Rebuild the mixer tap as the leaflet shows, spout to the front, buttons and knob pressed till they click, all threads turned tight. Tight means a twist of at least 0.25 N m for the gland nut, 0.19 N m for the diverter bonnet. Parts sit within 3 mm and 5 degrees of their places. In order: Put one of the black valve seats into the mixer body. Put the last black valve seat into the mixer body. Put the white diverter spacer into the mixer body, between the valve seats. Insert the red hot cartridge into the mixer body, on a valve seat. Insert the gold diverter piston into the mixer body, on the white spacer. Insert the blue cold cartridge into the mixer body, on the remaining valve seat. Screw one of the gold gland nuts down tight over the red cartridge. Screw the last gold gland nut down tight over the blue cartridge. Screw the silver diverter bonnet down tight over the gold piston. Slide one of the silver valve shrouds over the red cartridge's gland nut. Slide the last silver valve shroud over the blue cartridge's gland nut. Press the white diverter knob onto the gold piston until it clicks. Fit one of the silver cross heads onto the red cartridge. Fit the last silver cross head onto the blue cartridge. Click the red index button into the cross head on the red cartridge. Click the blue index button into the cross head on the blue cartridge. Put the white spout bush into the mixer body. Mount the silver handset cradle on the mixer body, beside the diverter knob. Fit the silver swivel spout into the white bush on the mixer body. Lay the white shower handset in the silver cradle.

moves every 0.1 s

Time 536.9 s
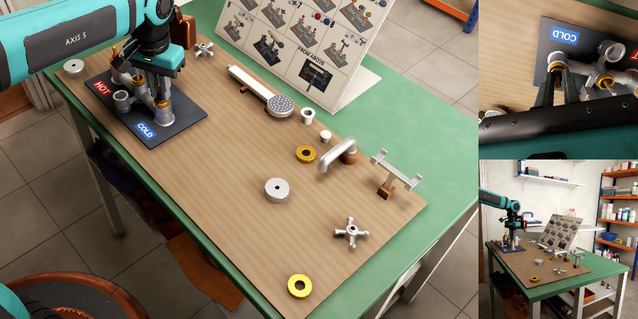C551 R466673435500600500408500539016

R499503499
hold
R500500499500500500513
hold
hold
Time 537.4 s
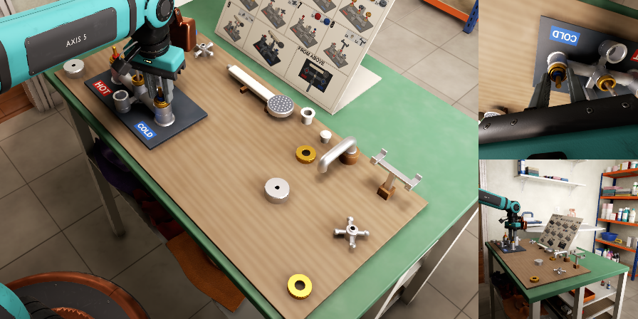C551 R466674435500600500408500539029

hold
R499499499
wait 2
R499489499
R500478499
R503468498
R510464496500499500503
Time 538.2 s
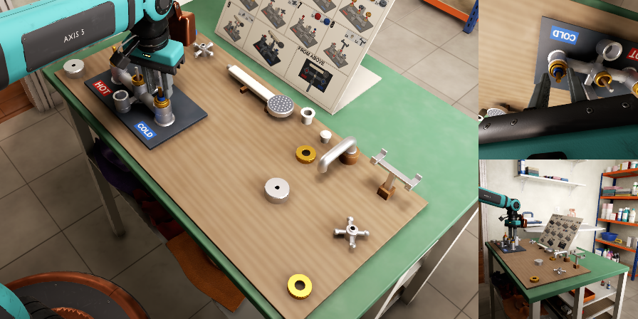C551 R466669435500600500408500539029

R525470491500498500500
R541478486500497500504
R555488482500494500500
R563494479500491500506
R567498478500489500500
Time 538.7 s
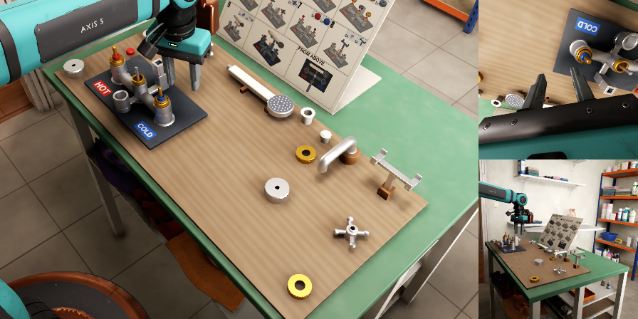C551 R482661429500600501406499533042

R569501477500489499506
R569503477499489499500
R569504477499489499505
R568507477499488499500
R568509477500488499505
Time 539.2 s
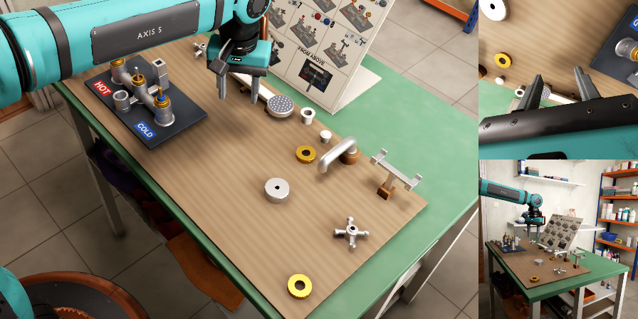C551 R509662420499600500402499518053

R567513477500488499500
R566518478500489499500
R562526480499489499500
R556533482499490499500
R542539486499492499500
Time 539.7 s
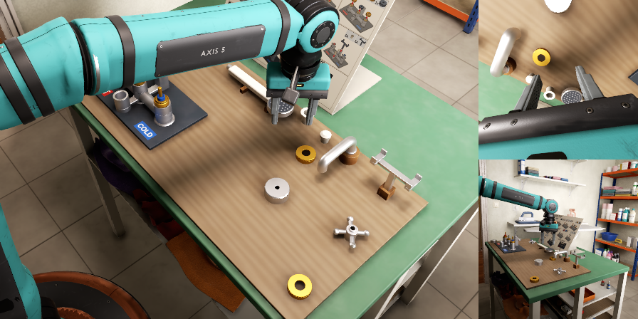C551 R535670411500600500400500502058

R528540491500495499500
R514535495
R505526498
R501516499
R500507500500500500500
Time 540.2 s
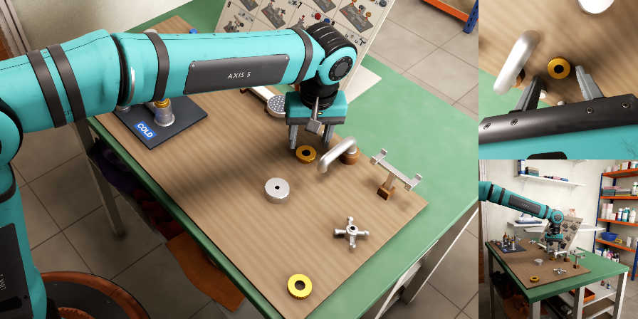C551 R543684409500600500400500498058

hold
hold
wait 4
R498499500
hold
hold
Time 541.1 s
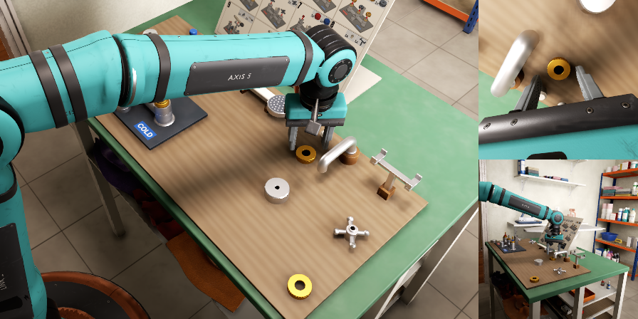C551 R543685409500600500400500498058

R498504500
R498510500
R498517500
R499519500
R499516500
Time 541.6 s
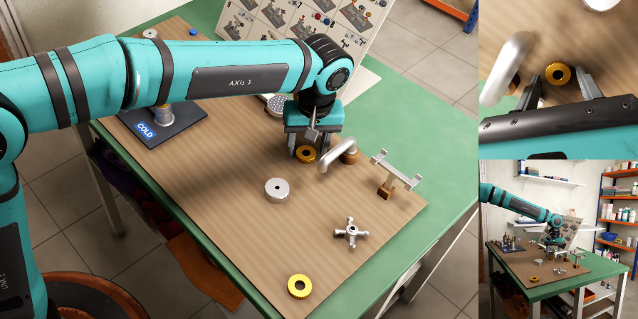C551 R543690409500600500400500498058

R499511499
R499506499
hold
hold
hold
R499498500500500500474
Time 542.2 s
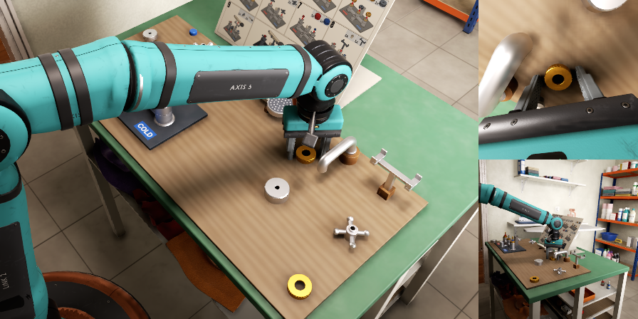C551 R543693409500600500400500498058

hold
hold
hold
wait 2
R499488500
R497476501
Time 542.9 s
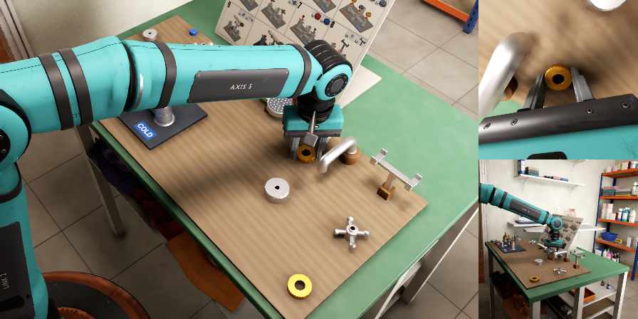C551 R543692409500600500400500498041

R489459505500497500500
R479449510500494500500
R467447517500487500500
R456453523500482500500
R449462527500478500500
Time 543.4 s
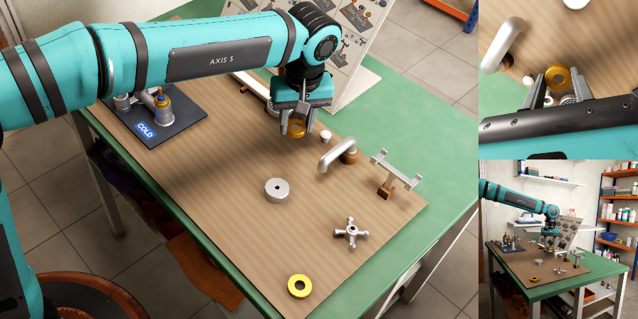C551 R534674414500600500401500486041

R445469529500476500500
R443476530500475500500
R442481531500475501500
R440484532501475501500
R440487532501475501500
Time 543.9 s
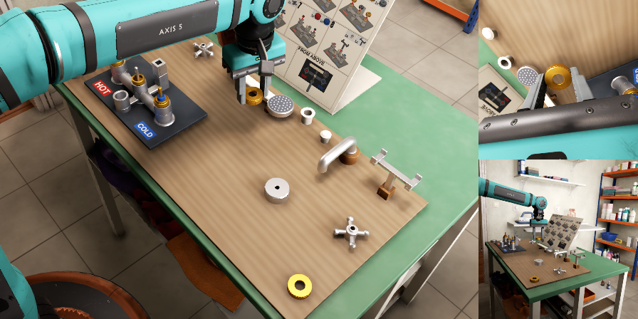C551 R512664427500600499411500454041

R439489531501474501500
R439491531500474501500
R439493532500474501500
R439494532500475500500
R440496532500475501500
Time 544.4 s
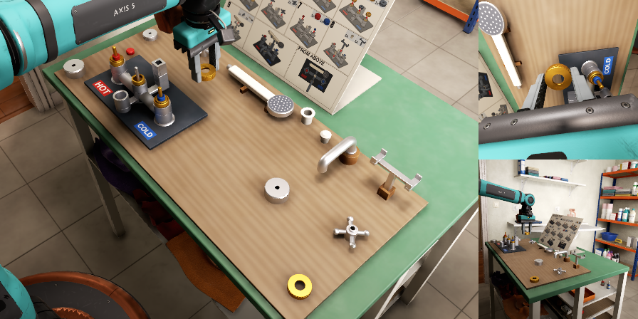C551 R487661440501600500434500425041

R439497532500475501500
R440498532501474501500
R439498532501474501500
R439499532501474501500
R439499532500475501500
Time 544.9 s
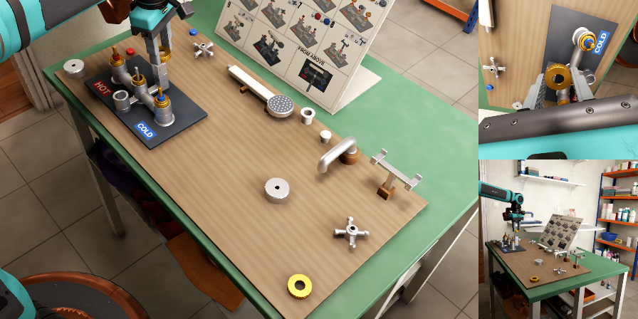C551 R463660454500600500464500407041

R438500532500477501500
R439500532500479501500
R444502529501485501500
R453506525501490500500
R469517516
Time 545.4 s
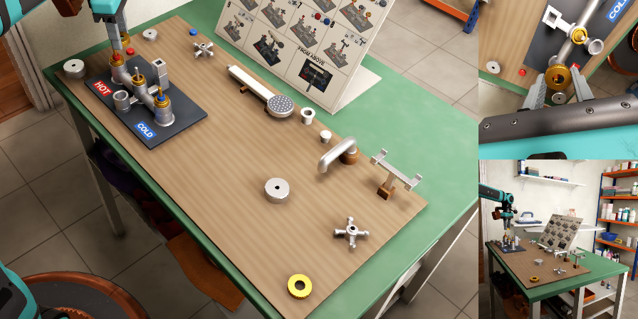C551 R440661466500600500490500401041

R483526508
R494530502500499501500
R499525500
R500516499
hold
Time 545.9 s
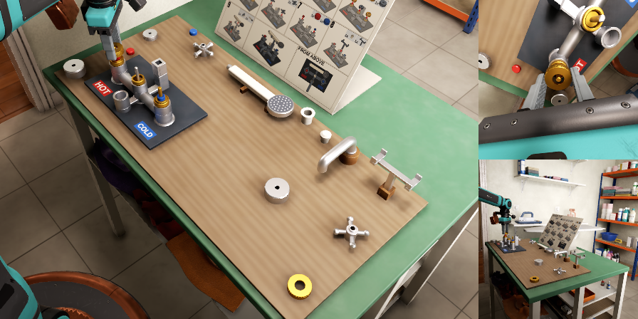C551 R436671469500600500492500400041

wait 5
R500498498
hold
hold
R500500498
R500502498
R500504498
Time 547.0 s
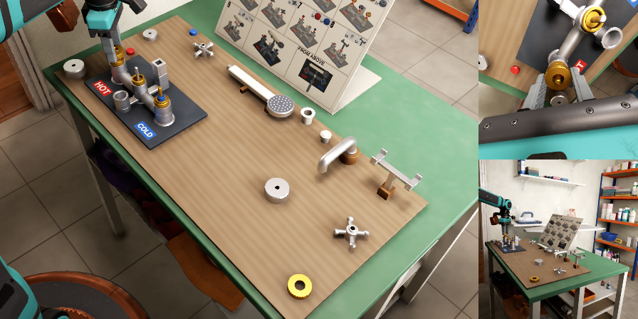C551 R436672469500600500492500400041

R500505499
R500506499
R500506499
R500505499
R500504499
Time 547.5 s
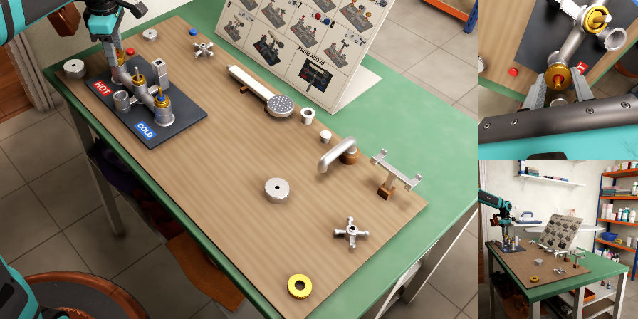C551 R436675469500600500492500400041

R500503499
R500498499
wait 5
R500498498500522500500
R500498498500544500500
R500498498500562500500
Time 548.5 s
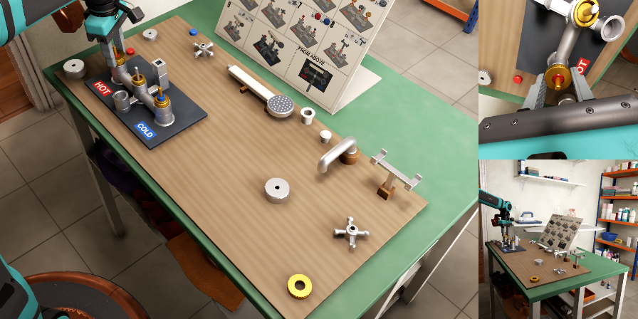C551 R436675469500600500465500406041

R500498499500567500500
R500498499500568500500
R500499499500569500500
R500499499500569500500
R500499499500569500500
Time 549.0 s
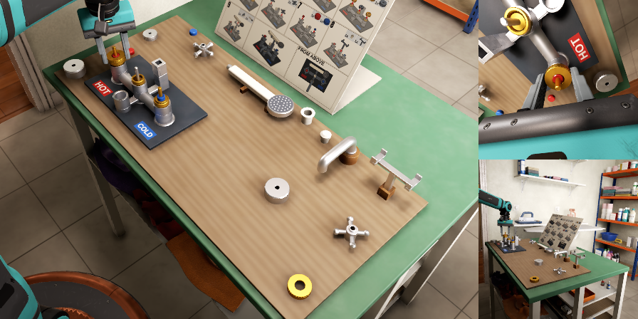C551 R436675469500600500403500475041

R500499499500569500500
R500499499500569500500
R500499499500569500500
R500499499500569500500
R500499499500569500500
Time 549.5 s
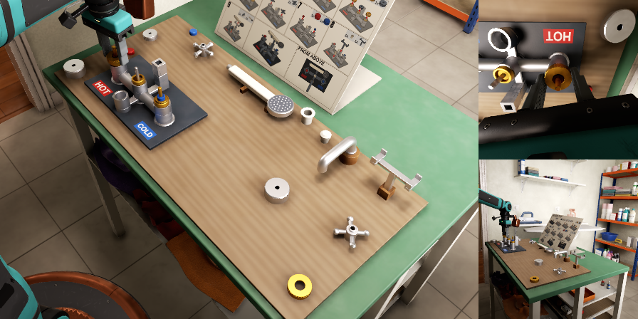C551 R436675469500600500425500566041

R500499499500569500500
R500498499500569500500
R500498499500569500500
R500498499500569500500
R500498498500569500500
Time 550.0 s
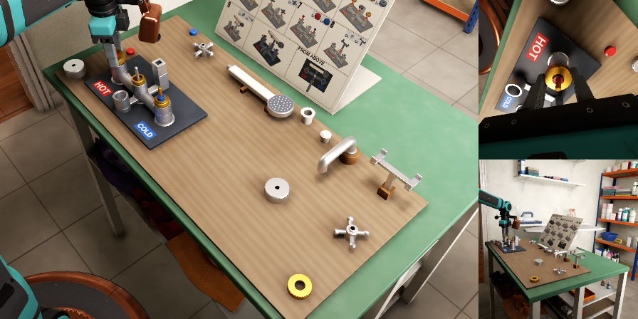C551 R436676469500600500513500599041

R500498498500569500500
R500498498500569500500
R500498498500569500500
R500498498500569500500
R500498498500568500500
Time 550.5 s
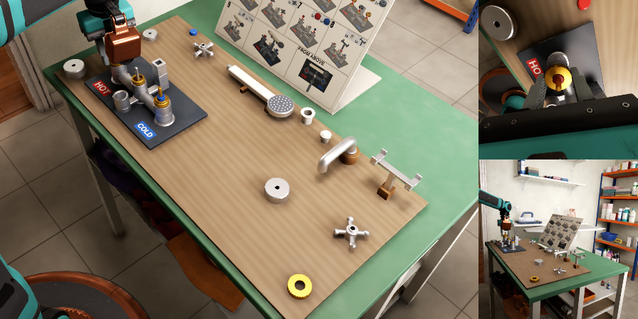C551 R436676469500600500589500545041

R500498498500565500500
R500498498500547500500
R500499498500526500510
hold
R500499499500499500500
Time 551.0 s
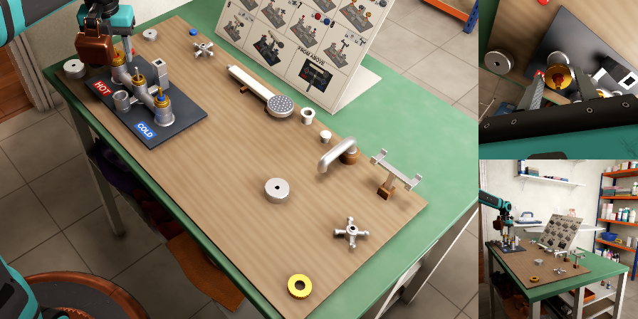C551 R436676468500600500600500496051

R500499499500479500500
R500499499500457500500
R500498499500440500500
R500498499500433500500
R500498499500431500500
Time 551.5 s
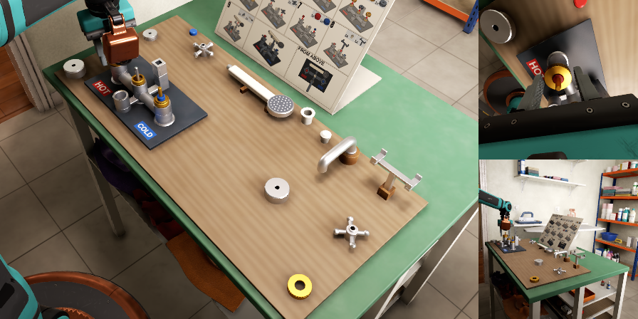C551 R436676469500600500582500557051

R500499499500431500500
R500499498500431500500
R500499498500431500500
R499499498500431500500
R499499499500431500500
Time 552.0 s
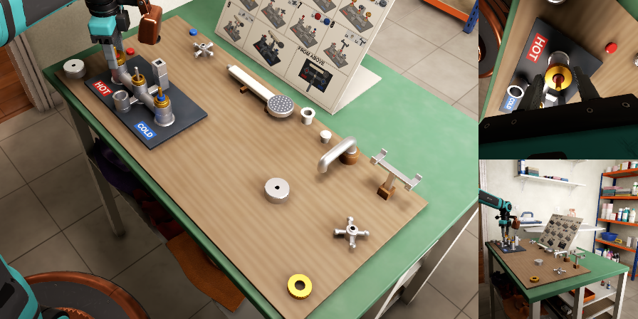C551 R436676469500600499499501600051

R499499499500431500500
R500498499501431500500
R500498499501431500500
R500498498501431500500
R500499499500431500500
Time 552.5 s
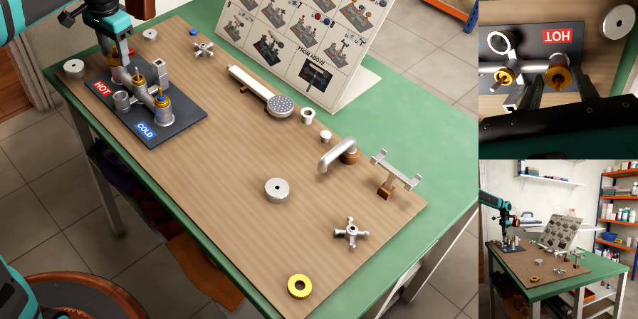C551 R436676469500600500416500555051

R500499499500431500500
R500499499500431500500
R500499499500431501500
R500498498500431501500
R500498499500431500500
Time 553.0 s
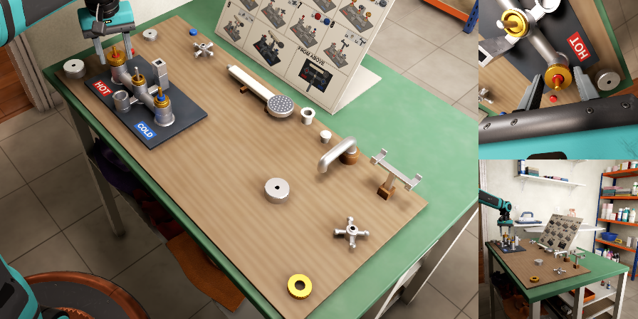C551 R436676469500600500408500461051

R500498499500431500500
R500499499500431500500
R500499499500431500500
R500499498500431500500
R500499498500431500500
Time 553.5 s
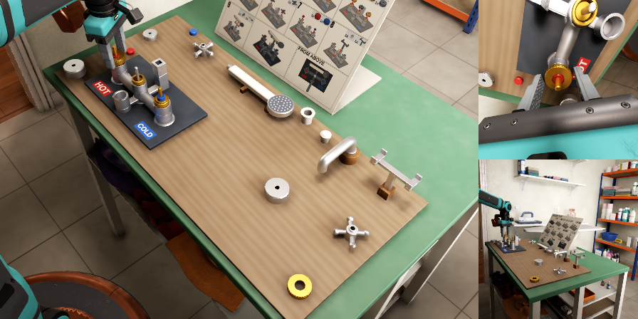C551 R436676469500600500481500402051

R500499498500431500500
R500499499500431500500
R500498499500431500500
R500498499499431500500
R500498499499434500500
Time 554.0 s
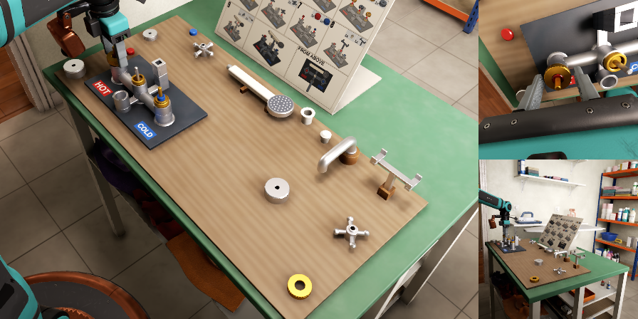C551 R436676469500600500570500429051

R500499499499452500500
hold
R499499499500491500500
R499499499500498500480
hold
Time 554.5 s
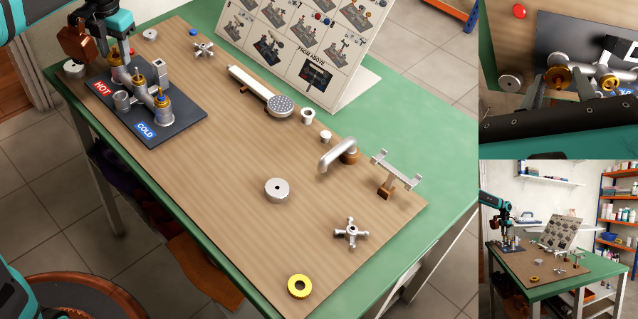C551 R436676469500600500590500456041

hold
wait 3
R500498499500522500500
R500499499500544500500
R500499499500562500500
R500499499500568500500
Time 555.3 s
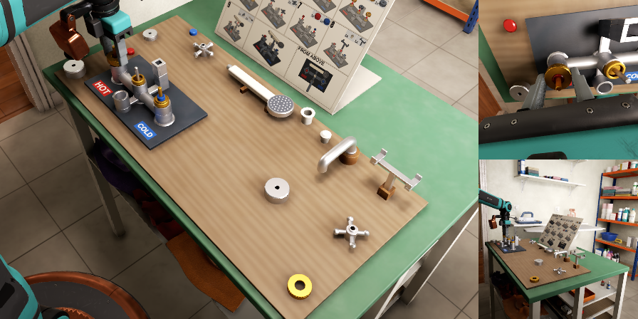C551 R436676469500600500568500426041

R500499499500569500500
R500499499500569500500
R500499499500569500500
R500499499500569500500
R500499499500569500500
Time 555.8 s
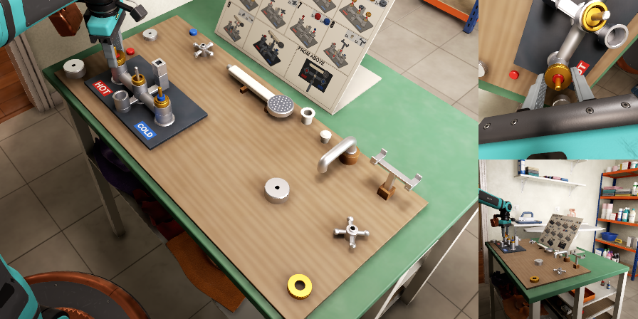C551 R436676469500600500477500403041

R500499498500569500500
R500499498500569500500
R500499498500569500500
R500499499500569500500
R500499499500569500500
